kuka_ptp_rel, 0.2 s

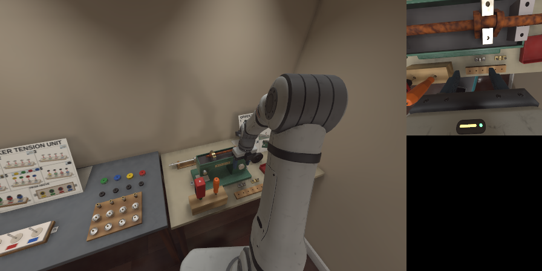R joints 9 20 118 0 41 -26, 504 -73 180, 1 0 -100, 29 -96 1, 66. Torso joints 482. Base. Camera 10 147 767, 79 -3 -62, -4 -100 0

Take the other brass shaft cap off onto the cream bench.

PTP_REL {A1 -2.33, A2 -1.95, A3 -1.85, A4 -0.10, A5 3.87, A6 -7.19}
